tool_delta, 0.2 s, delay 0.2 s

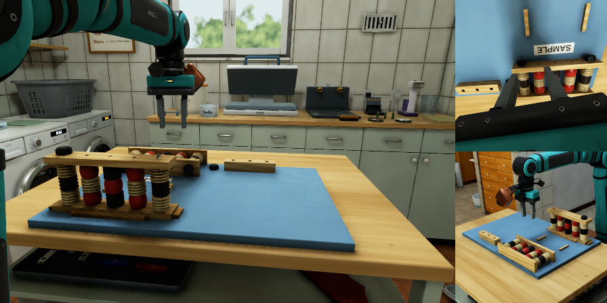R -140 126 732, 0 100 0, -100 0 -3, 44. Camera 1180, 0 26 96, 100 0 0

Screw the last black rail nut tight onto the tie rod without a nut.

R462454506500500458500
